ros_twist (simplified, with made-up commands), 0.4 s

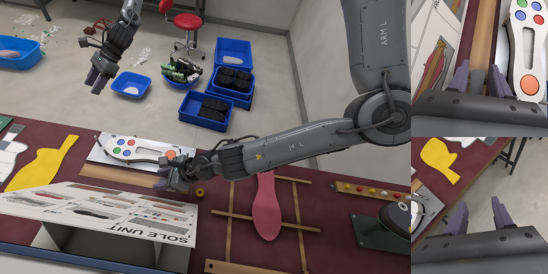R 483 -220 112, 70 0 -72, 0 -100 0, 47. L 472 205 32, 45 -50 -74, -74 -67 0, 40. Base. Camera 580 458 646, -44 -39 -81, -76 64 10

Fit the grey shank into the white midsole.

right_twist: {linear: {x: 0.000, y: 0.000, z: 0.000}, angular: {x: 0.00, y: 0.00, z: 0.00}}
right_gripper: {position: 0.047}
left_twist: {linear: {x: 0.000, y: -0.001, z: -0.001}, angular: {x: 0.00, y: 0.00, z: 0.02}}
left_gripper: {position: 0.000}
cmd_vel: {linear: {x: 0.000, y: 0.000}, angular: {z: 0.000}}
